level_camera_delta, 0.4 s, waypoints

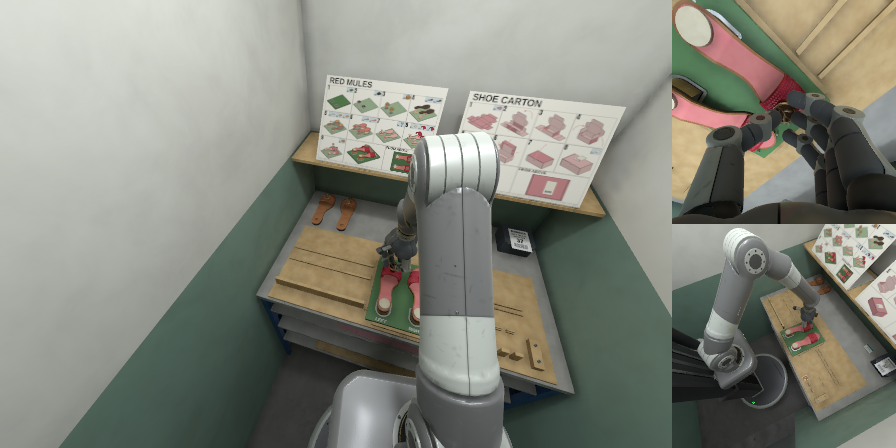R 223 798 541, -1 100 4, -38 -5 93, 13, tips 0 -16 175, 30 12 177, 0 20 179, -30 9 177. Base. Camera 1712, 0 73 68, 100 0 0

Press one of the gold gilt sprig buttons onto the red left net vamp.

R498510500500499500488t500505497i500500500m500493498r500500500 B500500500
